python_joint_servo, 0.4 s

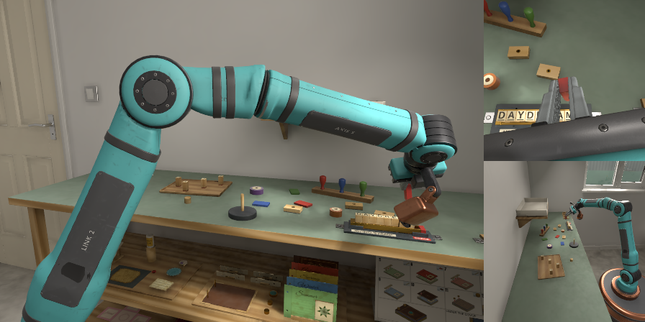R joints 70 21 83 52 61 81, 505 -772 933, 76 -8 -65, 6 -98 18, 13. Base. Camera -366 -519 1163, 95 22 -20, 23 -97 -1
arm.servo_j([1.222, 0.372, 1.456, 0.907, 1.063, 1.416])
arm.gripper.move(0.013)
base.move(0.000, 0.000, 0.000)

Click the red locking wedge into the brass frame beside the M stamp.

arm.servo_j([1.275, 0.420, 1.488, 0.963, 1.062, 1.528])
arm.gripper.move(0.000)
